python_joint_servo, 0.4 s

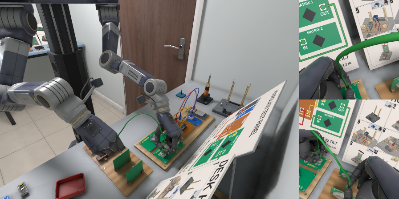R joints 41 42 -54 80 43 -63 22, 607 -173 102, 0 39 -92, 100 -1 0, 0, tips 18 36 106, 19 54 108, 7 45 63, -10 42 56, -22 42 51. L joints -34 55 50 37 -17 -40 3, 700 -50 42, 7 -41 -91, -100 -2 -6, 0, tips 18 -35 106, 19 -54 108, 6 -45 63, -10 -43 56, -22 -42 51. Torso joints 604. Base. Camera 913 -362 491, -57 63 -53, 74 68 1
right.servo_j([0.710, 0.740, -0.940, 1.391, 0.757, -1.102, 0.388])
right.gripper.move(0.000)
right.move_thumb(0.018, 0.036, 0.106)
right.move_index(0.019, 0.054, 0.108)
right.move_middle(0.007, 0.045, 0.063)
right.move_ring(-0.010, 0.042, 0.056)
right.move_little(-0.022, 0.042, 0.051)
left.servo_j([-0.590, 0.968, 0.874, 0.649, -0.301, -0.691, 0.051])
left.gripper.move(0.000)
left.move_thumb(0.018, -0.035, 0.106)
left.move_index(0.019, -0.054, 0.108)
left.move_middle(0.006, -0.045, 0.063)
left.move_ring(-0.010, -0.043, 0.056)
left.move_little(-0.022, -0.042, 0.051)
torso.move(0.604)
base.move(0.000, 0.000, 0.000)

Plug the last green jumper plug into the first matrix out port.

right.servo_j([0.709, 0.741, -0.940, 1.384, 0.760, -1.099, 0.385])
right.move_thumb(0.021, 0.055, 0.094)
right.move_index(0.023, 0.036, 0.095)
right.move_little(-0.021, 0.042, 0.051)
left.servo_j([-0.575, 0.970, 0.851, 0.604, -0.323, -0.671, 0.038])
left.move_thumb(0.021, -0.055, 0.094)
left.move_index(0.023, -0.036, 0.095)
left.move_middle(0.006, -0.044, 0.063)
left.move_ring(-0.010, -0.042, 0.056)
left.move_little(-0.021, -0.041, 0.052)
